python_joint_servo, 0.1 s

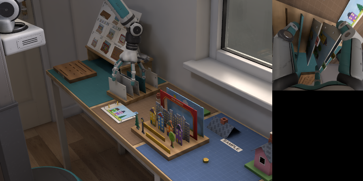R joints 30 58 90 -9 46 -163, 490 -281 102, -25 2 -97, -74 64 21, 149, tips 0 -85 147, 82 -28 146, 46 64 147, -50 68 146, -78 -26 147. Torso joints 847. Base. Camera -622 -1700 929, 57 69 -45, 75 -65 -5
arm.servo_j([0.526, 1.010, 1.567, -0.151, 0.804, -2.850])
arm.gripper.move(0.149)
arm.move_thumb(0.000, -0.085, 0.147)
arm.move_index(0.082, -0.028, 0.146)
arm.move_middle(0.046, 0.064, 0.147)
arm.move_ring(-0.050, 0.068, 0.146)
arm.move_little(-0.078, -0.026, 0.147)
torso.move(0.847)
base.move(0.000, 0.000, 0.000)

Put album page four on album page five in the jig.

arm.servo_j([0.526, 0.922, 1.607, -0.145, 0.853, -2.861])
arm.move_thumb(0.000, -0.083, 0.147)
arm.move_index(0.078, -0.025, 0.147)
arm.move_middle(0.049, 0.067, 0.147)
arm.move_ring(-0.049, 0.067, 0.147)
